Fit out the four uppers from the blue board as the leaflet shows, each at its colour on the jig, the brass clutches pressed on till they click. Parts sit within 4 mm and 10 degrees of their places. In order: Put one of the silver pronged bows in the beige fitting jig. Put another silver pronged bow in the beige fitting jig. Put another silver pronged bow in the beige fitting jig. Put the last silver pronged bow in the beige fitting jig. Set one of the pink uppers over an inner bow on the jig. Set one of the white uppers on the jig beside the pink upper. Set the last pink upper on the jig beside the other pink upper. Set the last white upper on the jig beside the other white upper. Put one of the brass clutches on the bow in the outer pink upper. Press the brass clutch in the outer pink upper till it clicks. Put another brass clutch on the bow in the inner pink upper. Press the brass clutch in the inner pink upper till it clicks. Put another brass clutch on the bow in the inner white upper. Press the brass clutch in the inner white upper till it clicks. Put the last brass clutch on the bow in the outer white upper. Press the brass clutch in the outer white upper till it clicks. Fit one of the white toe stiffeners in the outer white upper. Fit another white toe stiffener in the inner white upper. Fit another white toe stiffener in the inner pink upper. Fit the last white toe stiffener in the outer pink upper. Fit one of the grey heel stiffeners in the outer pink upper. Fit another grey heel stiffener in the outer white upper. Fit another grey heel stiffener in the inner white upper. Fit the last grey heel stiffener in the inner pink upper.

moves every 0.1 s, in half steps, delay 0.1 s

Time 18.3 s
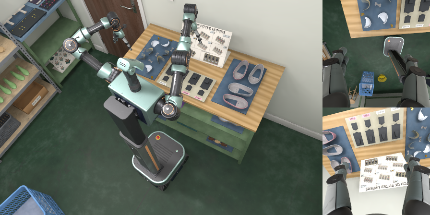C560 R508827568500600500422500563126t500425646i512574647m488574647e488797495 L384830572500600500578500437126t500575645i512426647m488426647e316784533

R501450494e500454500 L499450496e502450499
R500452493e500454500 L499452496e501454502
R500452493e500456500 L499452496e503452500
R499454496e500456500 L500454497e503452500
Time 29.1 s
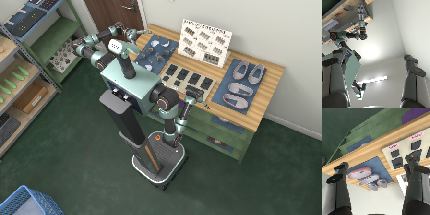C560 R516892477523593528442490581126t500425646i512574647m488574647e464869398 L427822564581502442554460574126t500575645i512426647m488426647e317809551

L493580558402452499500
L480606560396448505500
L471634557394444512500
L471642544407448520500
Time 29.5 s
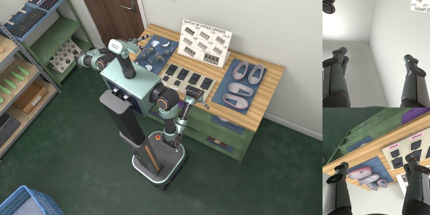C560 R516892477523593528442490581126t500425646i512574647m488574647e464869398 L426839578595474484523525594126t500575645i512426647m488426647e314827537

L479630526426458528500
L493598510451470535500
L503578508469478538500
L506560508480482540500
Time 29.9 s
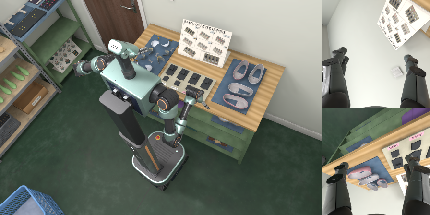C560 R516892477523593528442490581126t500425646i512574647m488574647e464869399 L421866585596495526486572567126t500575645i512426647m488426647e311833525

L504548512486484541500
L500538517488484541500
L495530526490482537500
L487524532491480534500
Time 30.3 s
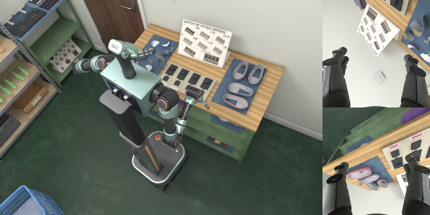C560 R516892477523593528442490581126t500425646i512574647m488574647e464869399 L422878588590525537457572555126t500575645i512426647m488426647e310829528

L479520538490476533500
L472518543487472532500
L464518545483470530500
L458516544479466528500
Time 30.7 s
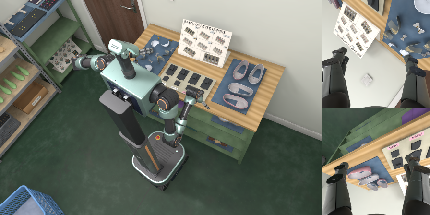C560 R516892477523593528442490581126t500425646i512574647m488574647e464869399 L417884597573548547433563540126t500575645i512426647m488426647e311825533

L453514540478464524500
L450514533476464521500
L446512528473464520500
L449508519472466519500
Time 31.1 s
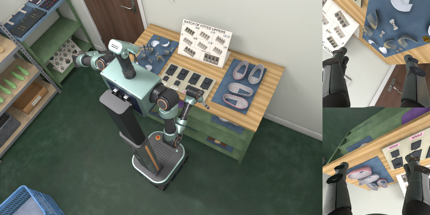C560 R516892477523593528442490581126t500425646i512574647m488574647e464869399 L407888606550569553416553511126t500575645i512426647m488426647e312823538

L452504509469466518500
L456502501469470516500
L458498494470472513500
L462494489470474513500
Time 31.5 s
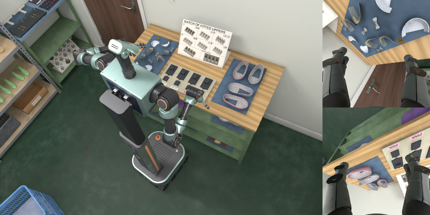C560 R516892477523593528442490581126t500425646i512574647m488574647e464869399 L396890609528585545411541479126t500575645i512426647m488426647e314821542

L467492482472478513500
L472488479472480513500
L475486476473484510500
L478484474474486509500
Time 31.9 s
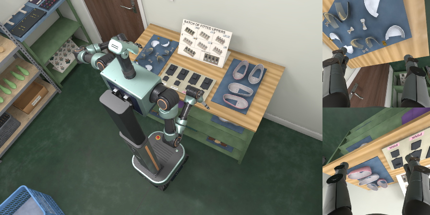C560 R516892477523593528442490581126t500425646i512574647m488574647e464869399 L389890606513595530413526457126t500575645i512426647m488426647e316820545

L479482476479488508500
L483480478479488508500
L486482478480490507500
L489484478484494505500
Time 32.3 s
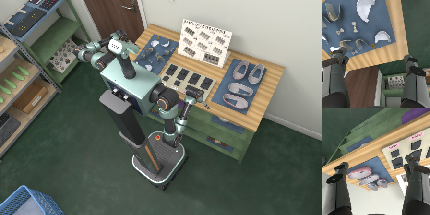C560 R516892477523593528442490581126t500425646i512574647m488574647e464869399 L384886601505599514417512445126t500575645i512426647m488426647e317819547

L488484481486496505500
L492486483488496504500
L495488486492496503500
L496490488494498502500
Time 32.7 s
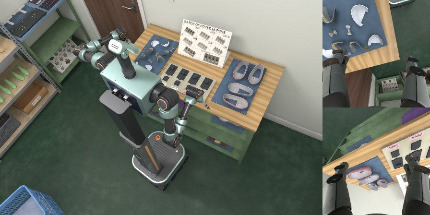C560 R516892477523593528442490581126t500425646i512574647m488574647e464869399 L382884597501600503419503441126t500575645i512426647m488426647e318818548

L497492492
L499496496498498501500
hold
L500498497500500500500
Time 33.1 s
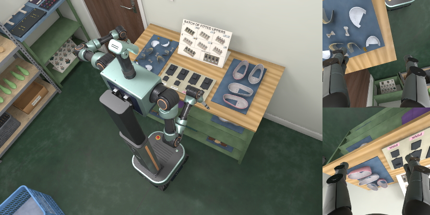C560 R516892477523593528442490581126t500425646i512574647m488574647e464869399 L381883596500600500420500440126t500575645i512426647m488426647e318818549

hold
Lt500498500i500502500m500502500
Lt500490500i500510500m500510500
Lt500488500i500512500m500512500
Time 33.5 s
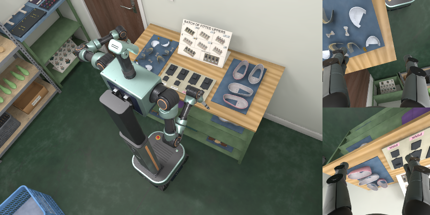C560 R516892477523593528442490581126t500425646i512574647m488574647e464869399 L381883596500600500420500440126t500574646i512427647m488427647e318818548

Lt500489500i500511500m500511500
Lt500492500i500511500m500511500
Lt500494500i500511500m500511500
Lt500494500i500511500m500511500
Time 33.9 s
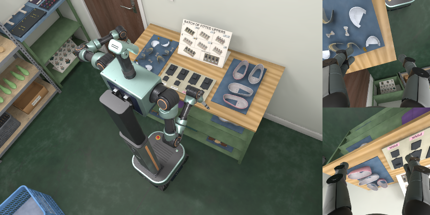C560 R516892477523593528442490581126t500425646i512574647m488574647e464869399 L381883596500600500420500440101t500560646i512442647m488442647e318818548

Lt500494500i500511500m500511500
Lt500493500i500511500m500511500
Lt500493500i500511500m500511500
Lt500492500i500511500m500511500
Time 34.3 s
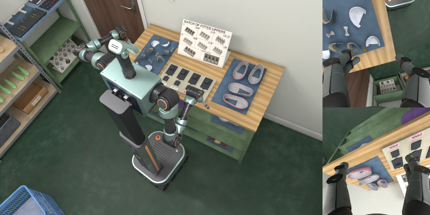C560 R516892477523593528442490581126t500425646i512574647m488574647e464869399 L381883596500600500420500440080t500553646i512455647m488455647e318818548

Lt500491500i500512500m500512500
Lt500491500i500512500m500512500
Lt500491500i500512500m500512500
Lt500491500i500513500m500513500
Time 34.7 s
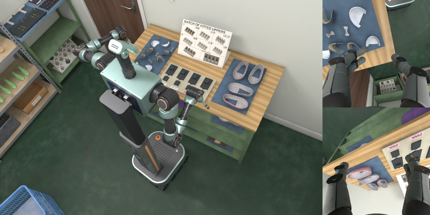C560 R516892477523593528442490581126t500425646i512574647m488574647e464869399 L381883596500600500420500440057t500543646i512469647m488469647e318818548

Lt500489500i500513500m500513500
Lt500488500i500512500m500512500
Lt500487499i500506499m500506499
Lt500487499i500504499m500504499
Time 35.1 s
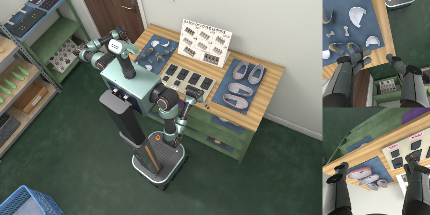C560 R516892477523593528442490581126t500425646i512574647m488574647e464869399 L381883596500600500420500440030t500530646i512483647m488483647e318818548

Lt500487500
Lt500493498i500507498m500507498
Lt500501500i500500501m500500501
Lt500493498i500504499m500504499
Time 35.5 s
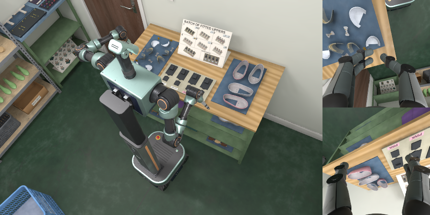C560 R516892477523593528442490581126t500425646i512574647m488574647e464869399 L381883596500600500420500440013t500517645i512487646m488487646e318818548

Lt500479491i500513494m500513494
Lt500497500i500499500m500499500
hold
Lt500510505
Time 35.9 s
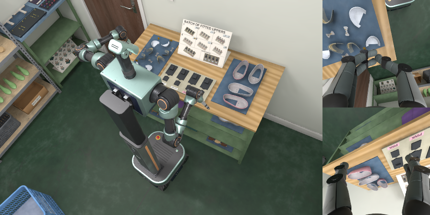C560 R516892477523593528442490581126t500425646i512574647m488574647e464869399 L381883596500600500420500440000t500508642i512492644m488492644e318818548

hold
Li500498501m500498501
L499496496
L500494493
hold
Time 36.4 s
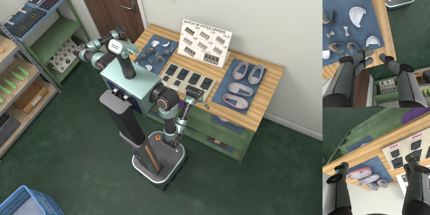C560 R516892477523593528442490581126t500425646i512574647m488574647e464869399 L381883596500600500420500440012t500515645i512486647m488486647e318818549

hold
hold
B500500498
B500501489
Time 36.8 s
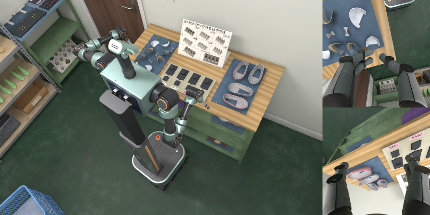C560 R516892477523593528442490581126t500425646i512574647m488574647e464869399 L381882596500600500420500440012t500515645i512486647m488486647e318816549

B501502473
B502503456
B502504442
B502504435
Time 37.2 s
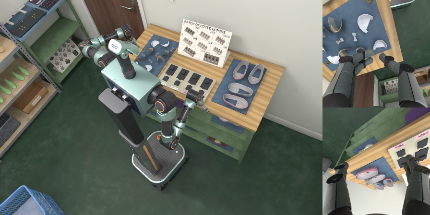C560 R518892468526593526449490586126t500425646i512574647m488574647e460869396 L395882598500600500415500448012t500515645i512486647m488486647e325816556

B502505429
B503505431
B502504437
B502503447
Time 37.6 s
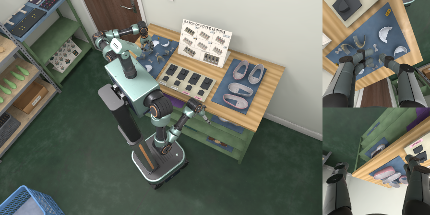C560 R520892448531593520467490594126t500425646i512574647m488574647e448869389 L425882601500600500406500466012t500515645i512486647m488486647e347817573

B501503460
B501502477
hold
hold
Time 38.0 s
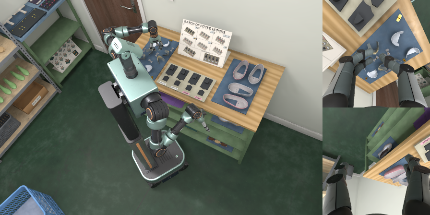C560 R519892438533593517477490597126t500425646i512574647m488574647e440869385 L440882599500600500403500476012t500515645i512486647m488486647e363816581

hold
hold
hold
E501500
E516500
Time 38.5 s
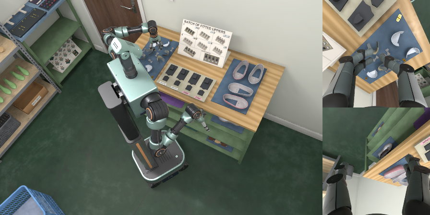C560 R519892438533593517477490597126t500425646i512574647m488574647e440869386 L439882599500600500403500476012t500515645i512486647m488486647e363817581

E544500
E579499
E608499
E623499
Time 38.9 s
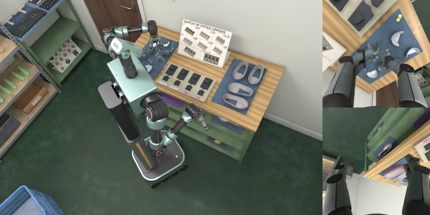C560 R519892438532593517477490597126t500425646i512574647m488574647e440869386 L439882599500600500403500475012t500515645i512486647m488486647e363816581

E619499
E599499
E564500
hold
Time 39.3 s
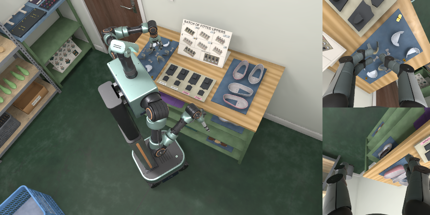C560 R519892438532593517477490597126t500425646i512574647m488574647e440869386 L439882599500600500403500475012t500515645i512486647m488486647e363817581

hold
hold
hold
hold
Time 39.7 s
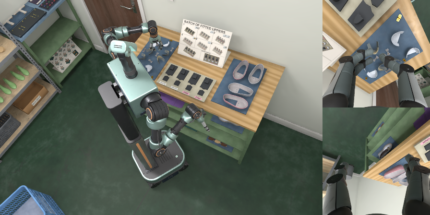C560 R519892438532593517477490597126t500425646i512574647m488574647e440869386 L439882599500600500403500475012t500515645i512486647m488486647e363817581

hold
L494506500500496500500
L487516504500492500500
L474534512500486500500
L464550519500480500500
L452568527500474500500
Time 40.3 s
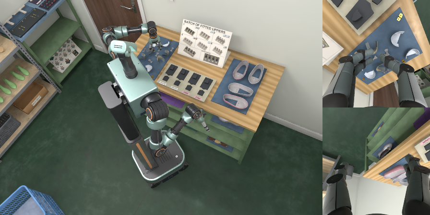C560 R519892438532593517477490597126t500425646i512574647m488574647e440869386 L437886601500600500405500470012t500515645i512486647m488486647e361814581

L443580532500468500500
L440580530502468499500
L445572527502470499500
L456558521502476499500
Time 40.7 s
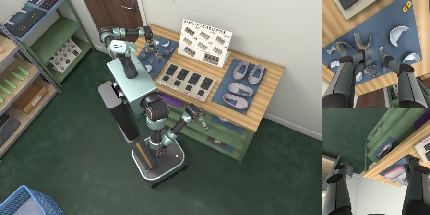C560 R519892438532593517477490597126t500425646i512574647m488574647e440869386 L426903608500600499413500450012t500515645i512486647m488486647e358813579

L467546516500482500500
L478530509500488500500
L487516504502492499500
L494506502
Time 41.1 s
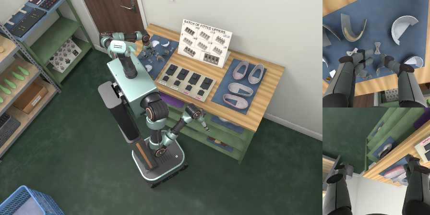C560 R519892438533593517477490597126t500425646i512574647m488574647e440869386 L418913612500600499421500438012t500515645i512486647m488486647e356821575

hold
hold
hold
L499504498501500502500
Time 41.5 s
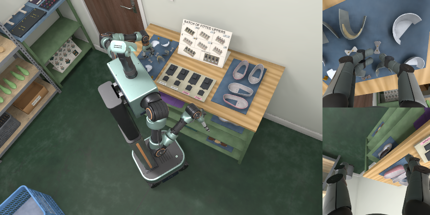C560 R519892438533593517477490597126t500425646i512574647m488574647e440869386 L418915612500600500422500437012t500515645i512486647m488486647e356822575

L499514498
L499530498
L499540498500500500500
L501542496
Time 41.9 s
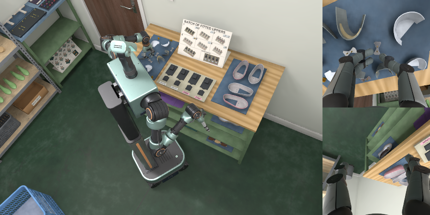C560 R519892438532593517477490597126t500425646i512574647m488574647e440869386 L417918613500600500422500437012t500515645i512486647m488486647e357828572

L501534496500500500500
L499522498
L499514498
L499506498
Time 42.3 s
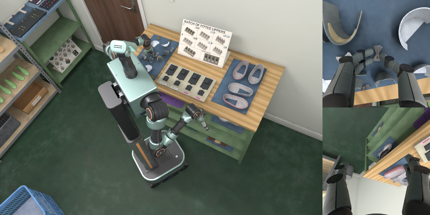C560 R519892438532593517477490597126t500425646i512574647m488574647e440869386 L418926612500600499422499437012t500515645i512486647m488486647e359837568

hold
hold
Lt500495500i500505500m500505500
hold
Lt500495500i500505500m500505500
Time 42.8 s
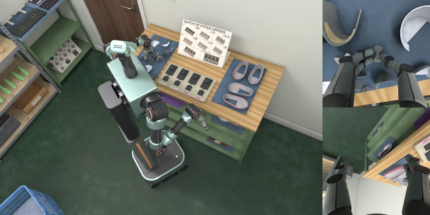C560 R519892438533593517477490597126t500425646i512574647m488574647e440869386 L418927612500600500422499437011t500515645i512486647m488486647e360838567

Lt500495500i500506500m500506500
Lt500495500i500505500m500506500
Lt500497500i500503500m500503500
Lt500497498i500502498m500503498
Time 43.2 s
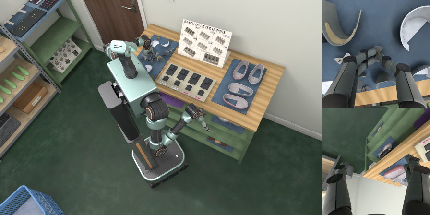C560 R519892438533593517477490597126t500425646i512574647m488574647e440869386 L418927612500600500422499437000t500509646i512492647m488492647e360838567

Lt500494496i500504497m500505496
Lt500492496i500506497m500506497
Lt500494497i500505498
Lt500495498i500504498m500504498
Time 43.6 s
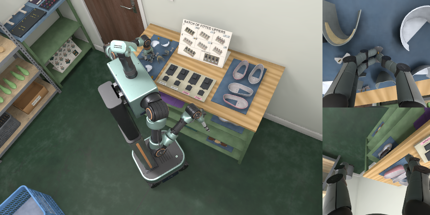C560 R519892438533593517477490597126t500425646i512574647m488574647e440869386 L418927612500600500422499437000t500509645i512492646m488492646e360838567

hold
hold
hold
L499488498
